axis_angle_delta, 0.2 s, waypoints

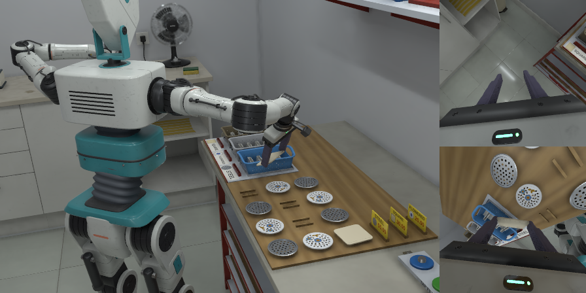R 314 -439 945, 37 34 -86, -90 35 -25, 85. L 489 290 1040, 42 0 -91, 0 -100 0, 60. Base. Camera -1221 -1027 1665, 82 43 -38, 44 -90 -7

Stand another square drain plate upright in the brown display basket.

right position: 4.8 3.7 0.8; rotation: -0.79 0.04 0.61 9.8; gripper: 7.2
left position: 0.0 0.0 0.0; rotation: -0.89 -0.13 -0.44 0.1
base: 0.0 0.0 0.0
